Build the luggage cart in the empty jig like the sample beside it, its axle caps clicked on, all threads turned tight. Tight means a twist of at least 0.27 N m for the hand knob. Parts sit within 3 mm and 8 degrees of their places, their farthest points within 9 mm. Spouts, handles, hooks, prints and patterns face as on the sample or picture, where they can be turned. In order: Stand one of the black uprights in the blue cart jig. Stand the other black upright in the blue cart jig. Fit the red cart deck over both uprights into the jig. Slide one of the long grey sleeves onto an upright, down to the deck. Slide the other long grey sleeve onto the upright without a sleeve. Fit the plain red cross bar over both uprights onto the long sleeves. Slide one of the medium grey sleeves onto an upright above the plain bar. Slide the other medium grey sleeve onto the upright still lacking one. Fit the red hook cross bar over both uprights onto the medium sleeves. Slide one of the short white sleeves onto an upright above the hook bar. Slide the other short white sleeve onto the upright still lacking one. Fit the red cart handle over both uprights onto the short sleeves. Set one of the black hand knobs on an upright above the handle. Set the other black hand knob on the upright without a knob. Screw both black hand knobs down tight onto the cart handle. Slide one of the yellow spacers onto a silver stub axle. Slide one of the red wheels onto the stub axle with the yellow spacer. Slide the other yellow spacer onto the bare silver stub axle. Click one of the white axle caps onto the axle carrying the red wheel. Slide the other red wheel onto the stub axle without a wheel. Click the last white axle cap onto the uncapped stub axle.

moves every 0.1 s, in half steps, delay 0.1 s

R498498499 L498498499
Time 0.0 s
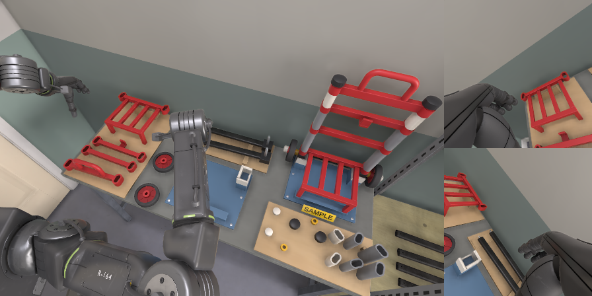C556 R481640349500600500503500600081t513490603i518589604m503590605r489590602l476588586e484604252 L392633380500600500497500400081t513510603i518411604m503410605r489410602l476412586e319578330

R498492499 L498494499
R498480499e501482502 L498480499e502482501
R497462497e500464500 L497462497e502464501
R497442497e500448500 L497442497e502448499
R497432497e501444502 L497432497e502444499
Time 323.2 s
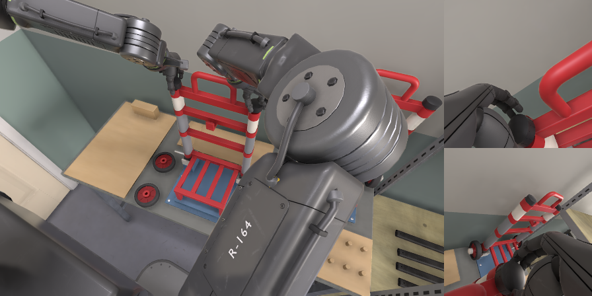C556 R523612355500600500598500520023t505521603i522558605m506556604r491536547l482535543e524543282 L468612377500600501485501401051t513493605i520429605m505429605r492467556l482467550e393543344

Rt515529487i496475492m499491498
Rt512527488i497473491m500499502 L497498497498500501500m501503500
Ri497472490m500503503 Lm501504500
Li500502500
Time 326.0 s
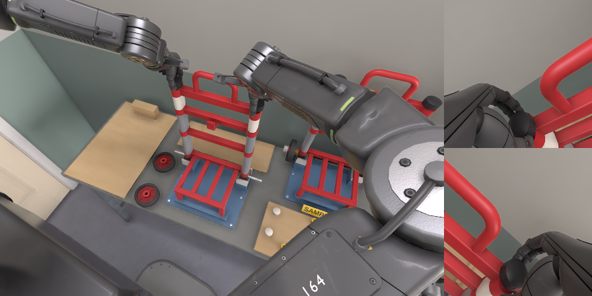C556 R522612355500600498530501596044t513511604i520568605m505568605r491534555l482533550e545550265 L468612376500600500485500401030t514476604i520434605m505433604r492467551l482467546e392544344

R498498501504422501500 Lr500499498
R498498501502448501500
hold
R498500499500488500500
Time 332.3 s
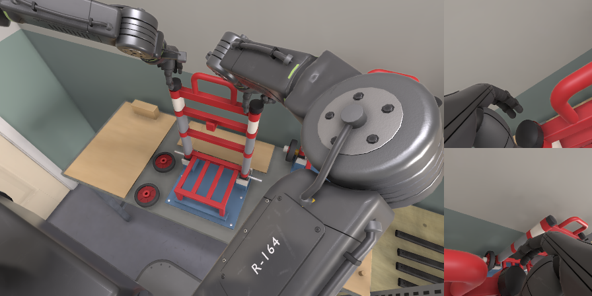C556 R523612357500600500584500555056t513505605i520574606m505573605r492534555l482532550e532545276 L468606377501600500484500401051t513493604i520429606m505428605r491466555l482467550e391542343

R500462492 L489448521498512499500
R504454491500494500500 L484472533498516499500
R520464489501490504500 L476510550496524499500
R538482486500484508500 L468542560493530498500e463546524
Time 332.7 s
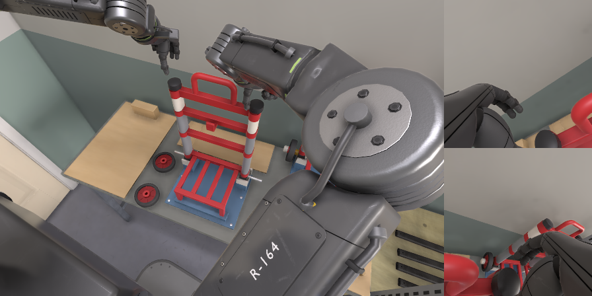C556 R523607356501600500583500556056t513505605i520574606m505573605r492534555l482532550e531542274 L467597380502600499479500402051t513493604i520429606m505428605r491466555l482467550e387541342

R558508483501480512500 L459574565493536496500e452562529
R569532480502474516500 L452596560492538492500
R572560477507470519500e585572447 L444612548491538488500e429600529
R570584475510464522500 L439620535492536484500
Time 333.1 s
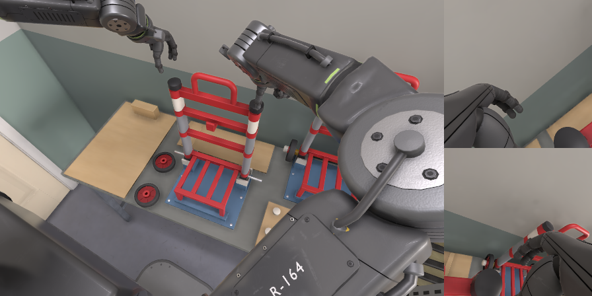C556 R532608354494600500575505566056t513505605i520574606m505573605r492534555l482532550e542547266 L460609391504600494459496409051t513493604i520429606m505428605r491466555l482467550e376554347

R564604477512462524500 L438622523493532483500
R560618476514462523500 L440624514497526482500
R557624475516462523500 L442626509502518485500
R555626473516464523500e545594457 L444628507507512486500
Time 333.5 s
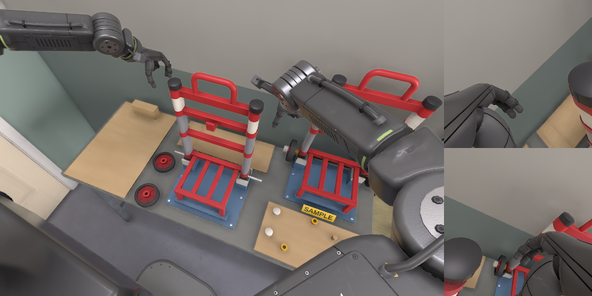C556 R541624351481598503558509581056t513505605i520574606m505573605r492534555l482532550e555563257 L451629395511599489444497417051t513493604i520429606m505428605r491466555l482467550e365569348

R553620472518466520500e535588462 L450624505510508489500e461576494
R548612469517468516500 L453616504512504491500e470572496
R542596470515474510500 L461600502513502493500e478562495
R536580472512480507500 L467584500511500495500e484548496
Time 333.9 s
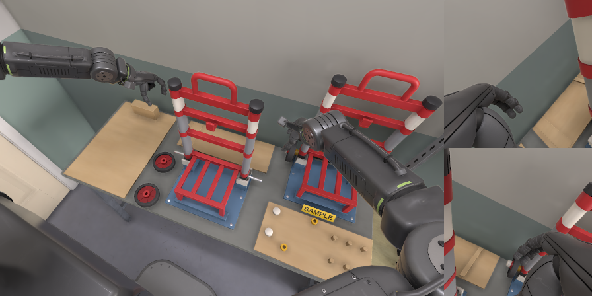C556 R549644347469595507541507591056t513505605i520574606m505573605r492534555l482532550e560576251 L443648397517598493440505420051t513492604i520429606m505428605r491466555l482467550e359580347

R527558476510486506500 L475562498509500496500e493532498
R518540483 L483542498e496524499
R510522489502494501500 L489524499e501512502
hold
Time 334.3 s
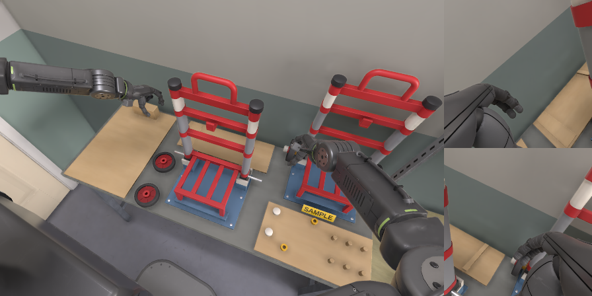C556 R553653344465593509533504594056t513505605i520574606m505573605r492534555l482532550e561582248 L440658397519598498440510421051t513492604i520429606m505428605r491466555l482467550e358584347

hold
hold
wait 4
R495498497 L499498498
hold
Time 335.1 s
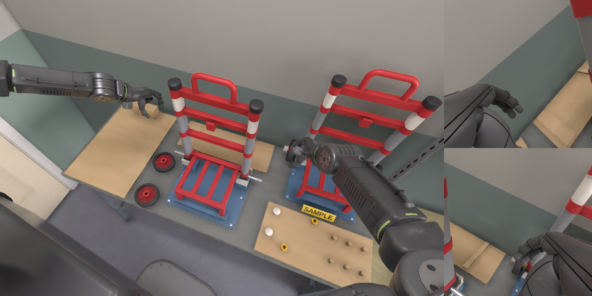C556 R554654343465593508532503595056t513505605i520574606m505573605r492534555l482532550e561583248 L439660397519598498440510421051t513493604i520429606m505428605r491466555l482467550e357585347

hold
R499498498 L499498498
hold
hold
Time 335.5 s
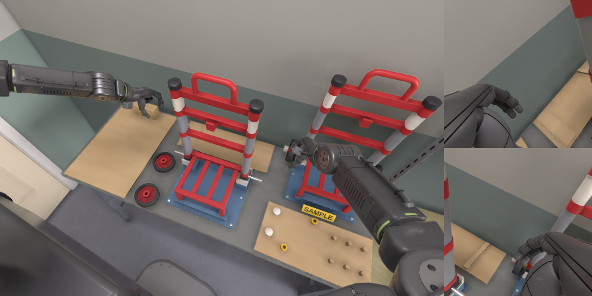C556 R554654343465593508532503595056t513505605i520574606m505573605r492534555l482532550e561583248 L439660397519598498440510421051t513493604i520429606m505428605r491466555l482467550e357585347

hold
R498506499e499510504 L499506498e502508501
R498518499e499522504 L499518498e502522501
R498536499e499540502 L499536498e502540501
R499552498e499556502 L499552498e502554501
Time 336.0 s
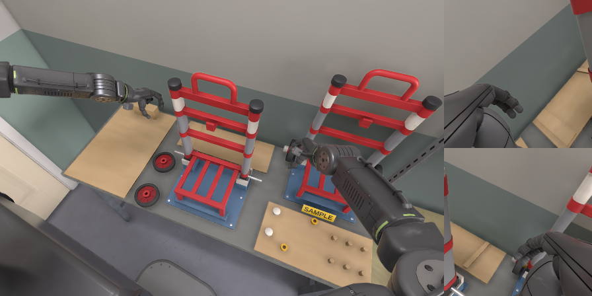C556 R554657343465593508532503595056t513505605i520574606m505573605r492534555l482532550e561586248 L439662397519598498440510421051t513492604i520429606m505428605r491466555l482467550e358588347

R499568498e499566504 L499568498e505564503
R499572498e499570504 L499572498e505568503
R497570497e499568504 L499570498e505568503
R497560497e499564502 L499562498e502564501
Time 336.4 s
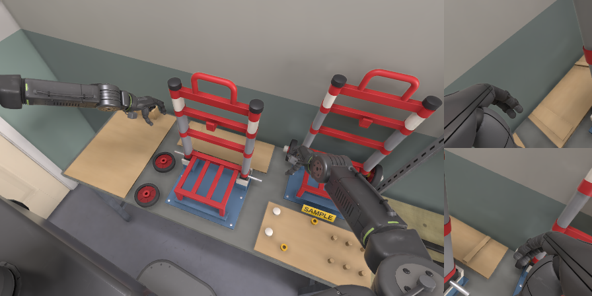C556 R554668343465593508532504595056t513505605i520574606m505573605r492534555l482532550e561596248 L439673397519598498440510421051t513492604i520429606m505428605r491466555l482467550e358598347

R497558497e501562502 L499558496502500499500e502562501
R499554498e499558502 L499554496e502556501
R499554498e499558502 L499554496e502554501
R499554498e499558502 L499556498e504556501
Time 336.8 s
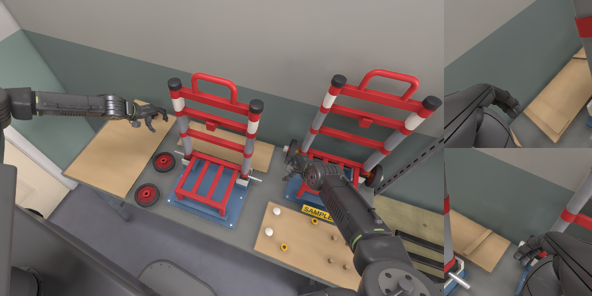C556 R554676343465593508532503595056t513505605i520574606m505573605r492534555l482532550e561604248 L439682397519598498440510421051t513492604i520429606m505428605r491466555l482467550e358606347

R499552498e499556502 L499552498e502554501
R499546498e501552502 L499546498e502550501
R498536499e500544500 L498534499e501544502
L499520498
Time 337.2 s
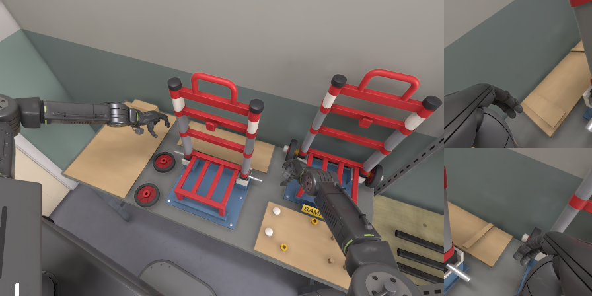C556 R554685343465593508532504595056t513505605i520574606m505573605r492534555l482532550e561614248 L439691397519598499440511421051t513493604i520429606m505428605r491466555l482467550e358616347

hold
L499502498
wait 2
R503500495500504500500t500502500i500499500m500497501
R506500492500510500500t500507500i500493500m500495501
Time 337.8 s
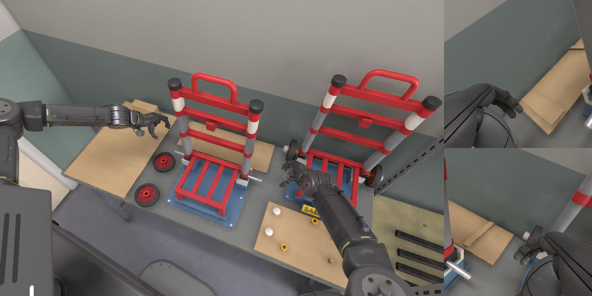C556 R554686343465593508532503595055t513506605i520574606m505573605r492534555l482532550e561616248 L439692397519598499440511421051t513492604i520429606m505428605r491466555l482467550e357618347

R512502484500518500500t500509500i500490500m500495500
R519502478498528499500t500504500i500495500m500495500e504494482
R526502473495536497500t500503500i500496500m500495500
R529504470495544497500t500503499i500497499m500497499
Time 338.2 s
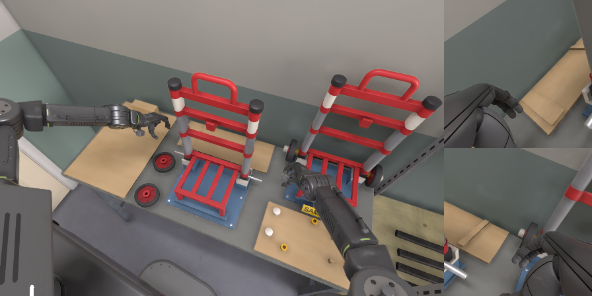C556 R556687342466593511540504592042t513513605i520566606m505568605r492534555l482532550e561614246 L439692397519598499440511421051t513492604i520429606m505428605r491466555l482467550e357618347

R531504469495548495500t501517497i499490498m500492498r500500498l501501499
R533506467495550495500t500502500i500498500m500498500r500499500l501500500
R533506467495550495500i500502501m500500501
R534506464495550495500t499493501r500500501l500500501
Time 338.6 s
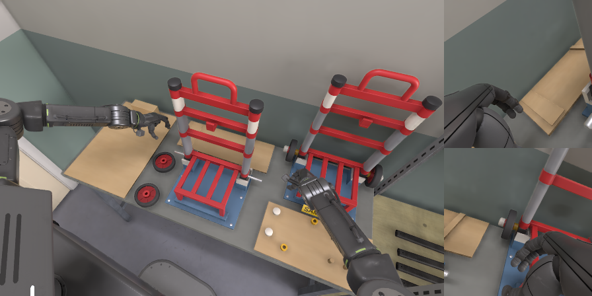C556 R561688336472595516564506577028t513521604i519560605m505561605r492534555l482533549e562614241 L439692397519598499440511421051t513492604i520429606m505428605r491466555l482467550e357618347

R534506466493550496500
R534508466493550496500
R532510465493550496500
R532510465493550496500e499502504
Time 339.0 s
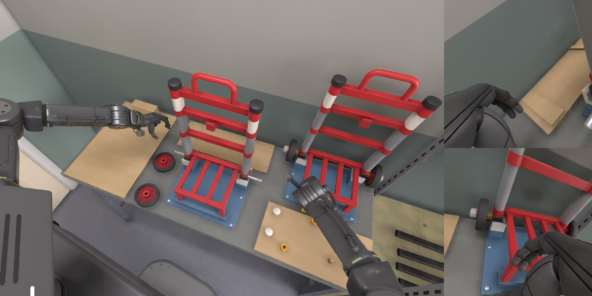C556 R567689331479596519582507556035t512515604i520563606m505563606r492534555l482533550e563616239 L439692397519598499440511421051t513492604i520429606m505428605r491466555l482467550e357618347

R532510465493550496500e499502511
R532512465492548494500e498498515
R532516465492548494500
R532518465492548494500
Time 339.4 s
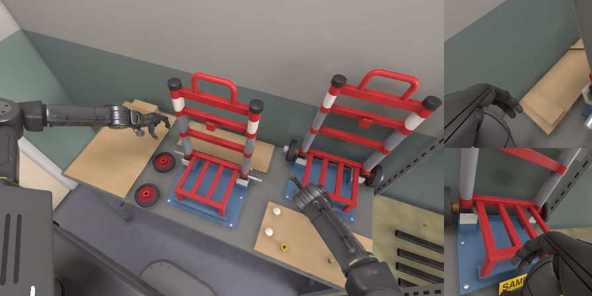C556 R573691326487597520595506531035t512515604i520563606m505563606r492534555l482533550e563616240 L439692397519598499440511421051t513493604i520429606m505428605r491466555l482467550e357618347

R530522463493550496500
R528522464493550496500
R526528464493550496500
R526532464492548494500
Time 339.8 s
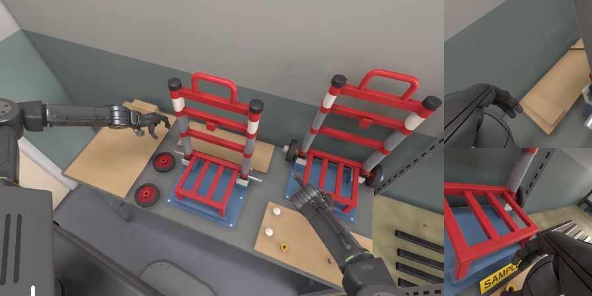C556 R578694321494598519600505508035t512515604i520563606m505563606r492534555l482533550e562617242 L439692397519598499440511421051t513492604i520429606m505428605r491466555l482467550e357618347

R524536465492546494500
R523540469494544493500
R518548475495538495500e491524536
R516552481497530497500e489524538
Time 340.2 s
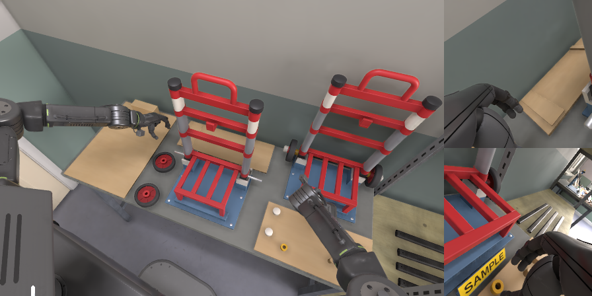C556 R583701315502599516598501478035t512515604i520563606m505563606r492534555l482533550e561621247 L439692397519598499440511421051t513492604i520429606m505428605r491466555l482467550e357618347

R510548489498520499500
R507538494
R501524498
hold
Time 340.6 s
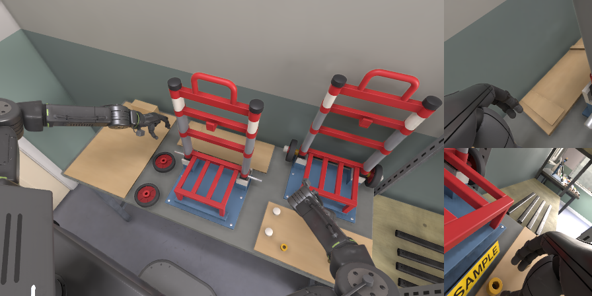C556 R584708313505599514595500467035t512515604i520563606m505563606r492534555l482533550e560624251 L439692397519598499440511421051t513493604i520429606m505428605r491466555l482467550e357618347

hold
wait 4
R501498498
hold
hold
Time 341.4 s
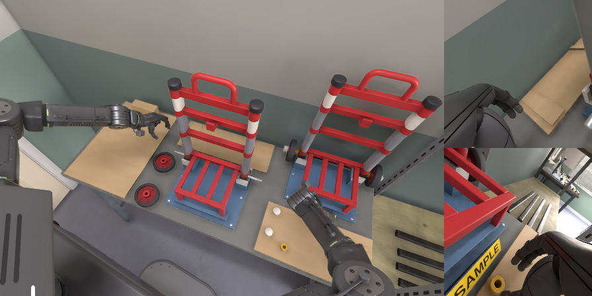C556 R584709313505599514595500467035t512515604i520563606m505563606r492534555l482533550e560625251 L439692397519598499440511421051t513492604i520429606m505428605r491466555l482467550e357618347

hold
hold
R500508500
R501516502
R501528504
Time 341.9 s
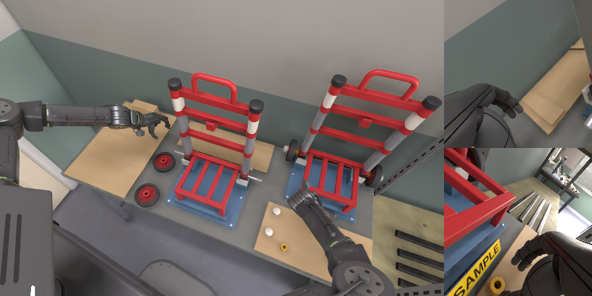C556 R585710313505599514595500467035t512515604i520563606m505563606r492534555l482533550e560625252 L439692397519598499440511421051t513492604i520429606m505428605r491466555l482467550e357618347

R502534506499500498500
R501536504
R499534504
R501528502
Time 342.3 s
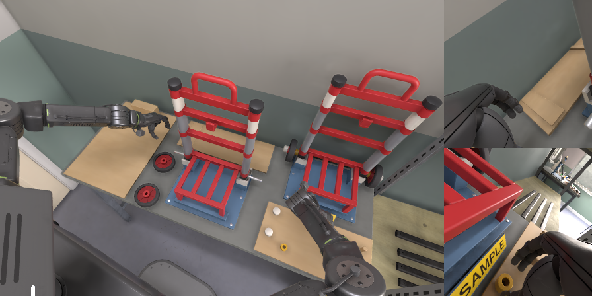C556 R585715314505599513595499467035t512515604i520563606m505563606r492534555l482533550e559628254 L439692397519598499440511421051t513492604i520429606m505428605r491466555l482467550e357618347

R501522502500500500500
hold
hold
hold
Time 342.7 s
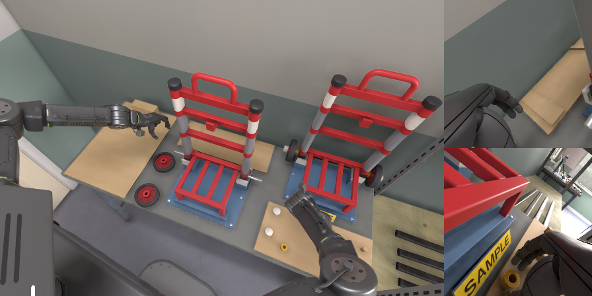C556 R585719315505599513595499467035t512515604i520563606m505563606r492534555l482533550e557631256 L439692397519598499440511421051t513492604i520429606m505428605r491466555l482467550e357618347

hold
R499500498t500503500i500496500m500497500
Rt500505500i500494500m500494500
R499502498t500505500i500493500
Rt500505500i500493500m500494500
Rt500504500i500493500m500494500
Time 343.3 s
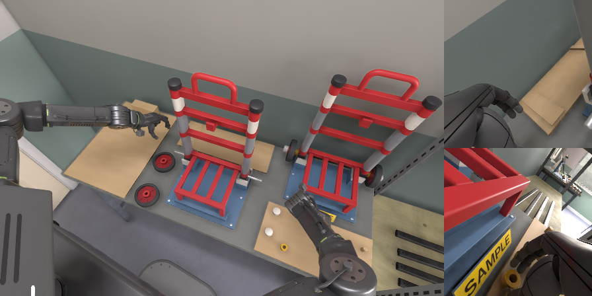C556 R585719315505599513595499467025t512520604i520557606m505558606r492534555l482533550e557631256 L439692397519598499440511421051t513493604i520429606m505428605r491466555l482467550e357618347

Rt500504500i500493499m500494499
Rt500502500m500494499
Rt500501500i500498500m500499500
Rt501507498i500496499m500498499l500500499
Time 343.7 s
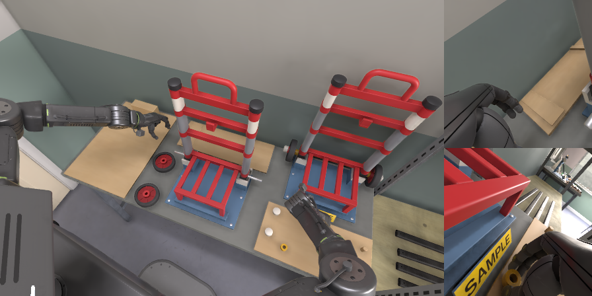C556 R585719315505599513595499467018t512521605i520552606m505552605r492534555l482533550e557631256 L439692397519598499440511421051t513492604i520429606m505428605r491466555l482467550e357618347

Rt501513497i499494498m500496498r500500497l500500498
R498492499t502515495i499492497m500494497
R498480499t501514496l501500498
R498466501t502514496m499493497r500500498l501500498
